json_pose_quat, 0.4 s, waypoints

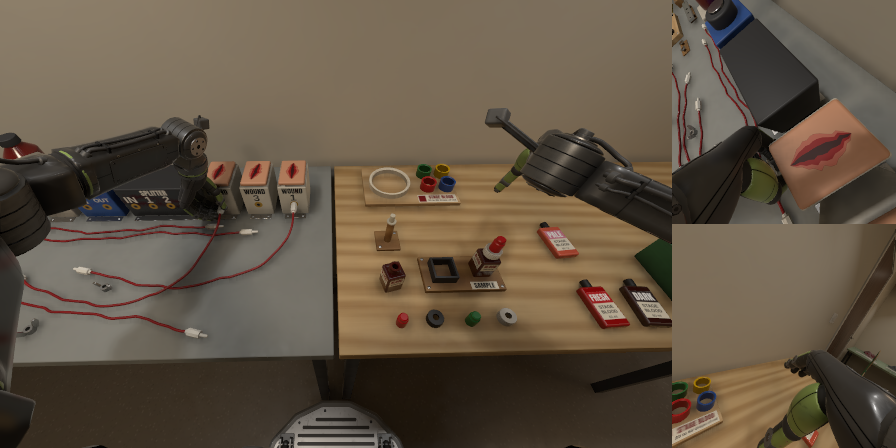R 539 -366 224, 46 -9 -88, 56 -74 36, 96, tips 15 -12 123, 21 106 124, 4 106 125, -13 107 122, -28 104 102. L 599 303 48, 6 -44 -90, -1 -90 44, 8, tips 14 -38 123, 20 -61 126, 4 -61 127, -13 -54 122, -27 -54 109. Base. Head 0 50. Camera 99 0 575, 64 0 -77, 0 -100 0
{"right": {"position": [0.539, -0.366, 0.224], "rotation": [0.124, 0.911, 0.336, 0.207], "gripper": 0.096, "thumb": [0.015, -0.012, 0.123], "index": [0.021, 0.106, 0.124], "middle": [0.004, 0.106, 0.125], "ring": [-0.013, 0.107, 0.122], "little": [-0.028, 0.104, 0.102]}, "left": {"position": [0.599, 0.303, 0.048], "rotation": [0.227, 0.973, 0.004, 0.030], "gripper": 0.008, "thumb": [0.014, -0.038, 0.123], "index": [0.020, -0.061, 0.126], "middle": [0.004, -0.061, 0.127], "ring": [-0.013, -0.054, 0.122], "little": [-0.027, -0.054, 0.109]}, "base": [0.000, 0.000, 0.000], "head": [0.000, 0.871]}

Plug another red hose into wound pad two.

{"left": {"position": [0.598, 0.303, 0.049], "rotation": [0.227, 0.973, -0.003, 0.033], "gripper": 0.000, "thumb": [0.021, -0.080, 0.098], "index": [0.019, -0.034, 0.114], "middle": [0.005, -0.044, 0.118], "ring": [-0.012, -0.047, 0.119]}}
